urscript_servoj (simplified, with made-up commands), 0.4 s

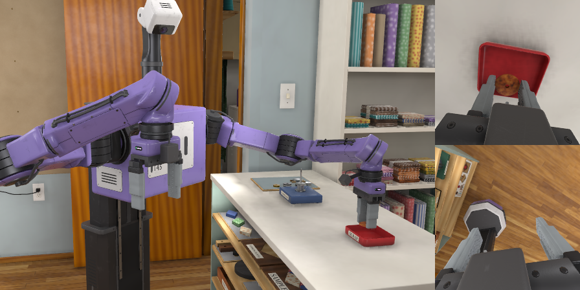R joints 92 77 114 113 39 151 156, 415 -355 232, 0 0 -100, 0 -100 0, 94. L joints 70 37 121 67 -68 -125 116, 622 296 54, 0 0 -100, 76 -65 0, 41. Torso joints 719. Base. Camera 1087 -1041 506, -59 79 -17, 80 61 1
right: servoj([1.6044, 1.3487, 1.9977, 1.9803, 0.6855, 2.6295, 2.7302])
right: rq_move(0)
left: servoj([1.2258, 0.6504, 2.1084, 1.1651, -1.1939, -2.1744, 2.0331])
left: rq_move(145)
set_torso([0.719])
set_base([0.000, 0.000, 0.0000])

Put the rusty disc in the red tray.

left: servoj([1.2108, 0.6547, 2.1073, 1.1690, -1.2124, -2.1488, 2.0174])
left: rq_move(171)
set_base([0.000, 0.000, 0.0001])
